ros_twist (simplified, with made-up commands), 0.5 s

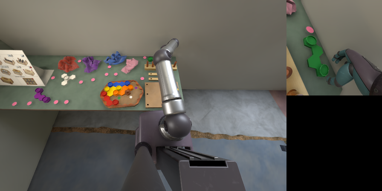R 782 -57 84, 9 -17 -98, 88 47 0, 55, tips 15 12 124, 24 82 126, 6 81 125, -10 41 66, -21 39 60. Base. Camera -38 156 802, 43 0 -90, 0 -100 0

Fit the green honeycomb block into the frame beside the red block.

twist: {linear: {x: 0.000, y: 0.000, z: -0.017}, angular: {x: 0.00, y: 0.01, z: -0.01}}
gripper: {position: 0.054}
thumb: {thumb_x: 0.000, thumb_y: 0.000, thumb_z: 0.000}
index: {index_x: 0.000, index_y: 0.000, index_z: 0.000}
middle: {middle_x: 0.000, middle_y: 0.000, middle_z: 0.000}
ring: {ring_x: 0.000, ring_y: 0.000, ring_z: 0.000}
little: {little_x: 0.000, little_y: 0.000, little_z: 0.000}
cmd_vel: {linear: {x: 0.000, y: 0.000}, angular: {z: 0.000}}
